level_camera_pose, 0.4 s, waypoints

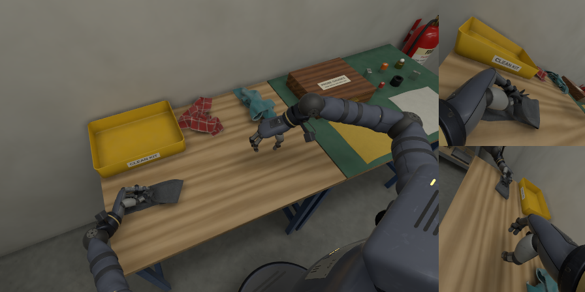R 156 723 518, -3 100 0, -100 -3 -1, 51, tips 15 14 125, 23 79 126, 6 80 125, -10 40 66, -21 39 60. L -278 833 401, 83 31 46, 48 1 -88, 1, tips 13 -36 125, 24 -51 126, 7 -52 127, -10 -43 56, -22 -41 51. Base. Camera 875, -1 81 59, 100 1 0
R539681380497600500400497499051t500500500i500500500m500500500r500500500l500500500 L431708350583531546548501412001t500500500i500500500m500500500r500500500l500500500 B500500500

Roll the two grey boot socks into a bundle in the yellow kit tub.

L430708350583531546548501412000t503495497i500496500m499496498r500501504l500501502
